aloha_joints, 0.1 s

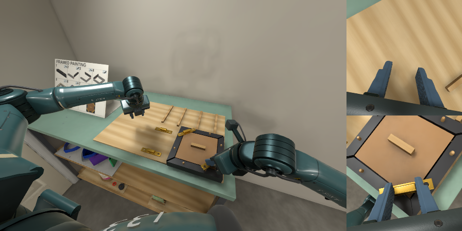R joints 58 35 -67 131 -128 83 38, 382 -26 81, 35 40 -85, 74 -68 -1, 35. L joints 86 62 -89 109 -120 88 92, 502 354 92, 33 32 -89, 70 -71 1, 40. Torso joints 383. Base. Camera 110 28 463, 74 26 -62, 33 -94 0
[1.501, 1.083, -1.555, 1.899, -2.094, 1.544, 1.607, 0.36, 1.014, 0.616, -1.165, 2.291, -2.227, 1.456, 0.667, 0.32, 0.383, 0.000, 0.000, 0.000]

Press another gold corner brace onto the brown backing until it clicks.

[1.501, 1.083, -1.555, 1.899, -2.094, 1.544, 1.607, 0.36, 0.987, 0.641, -1.176, 2.293, -2.250, 1.428, 0.651, 0.23, 0.383, 0.000, 0.000, 0.000]
